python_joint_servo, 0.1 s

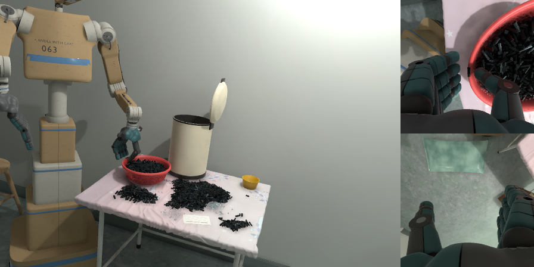R joints 52 13 52 15 -102 -83, 662 -241 1044, 0 0 -100, 0 100 0, 156, tips 0 -96 181, 43 93 184, 14 93 184, -14 93 184, -43 93 184. L joints -19 18 100 22 -87 -142, 232 355 790, -8 -6 -99, 75 65 -10, 32, tips 0 30 180, 43 -27 183, 14 -27 183, -14 -27 183, -43 -27 183. Torso joints 714. Camera 1938 -162 1472, -83 48 -27, 47 87 13
right.servo_j([0.901, 0.225, 0.914, 0.257, -1.789, -1.453])
right.gripper.move(0.156)
right.move_thumb(0.000, -0.096, 0.181)
right.move_index(0.043, 0.093, 0.184)
right.move_middle(0.014, 0.093, 0.184)
right.move_ring(-0.014, 0.093, 0.184)
right.move_little(-0.043, 0.093, 0.184)
left.servo_j([-0.325, 0.314, 1.753, 0.376, -1.511, -2.476])
left.gripper.move(0.032)
left.move_thumb(0.000, 0.030, 0.180)
left.move_index(0.043, -0.027, 0.183)
left.move_middle(0.014, -0.027, 0.183)
left.move_ring(-0.014, -0.027, 0.183)
left.move_little(-0.043, -0.027, 0.183)
torso.move(0.714)

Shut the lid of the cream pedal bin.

right.servo_j([0.901, 0.225, 0.915, 0.257, -1.789, -1.453])
left.servo_j([-0.345, 0.294, 1.773, 0.323, -1.472, -2.476])
left.gripper.move(0.028)
left.move_thumb(0.000, 0.027, 0.180)
left.move_index(0.043, -0.026, 0.183)
left.move_middle(0.014, -0.026, 0.183)
left.move_ring(-0.014, -0.026, 0.183)
left.move_little(-0.043, -0.026, 0.183)
